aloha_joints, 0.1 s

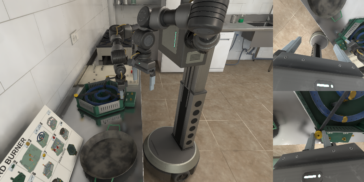R joints 85 -6 -109 81 -71 -2 4, 475 30 123, 0 0 -100, -11 -99 0, 25. L joints 132 48 -119 128 -76 23 -172, 418 324 384, 0 0 -100, 38 -93 0, 110. Torso joints 870. Base. Camera 643 986 790, -23 -81 -54, -96 28 -1
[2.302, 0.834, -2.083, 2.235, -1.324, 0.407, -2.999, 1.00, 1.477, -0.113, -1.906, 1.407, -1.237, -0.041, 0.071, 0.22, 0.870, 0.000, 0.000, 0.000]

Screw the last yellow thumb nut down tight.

[2.304, 0.834, -2.082, 2.235, -1.325, 0.410, -3.000, 1.00, 1.468, -0.111, -1.886, 1.402, -1.257, -0.050, 0.648, 0.00, 0.868, 0.000, 0.000, 0.000]
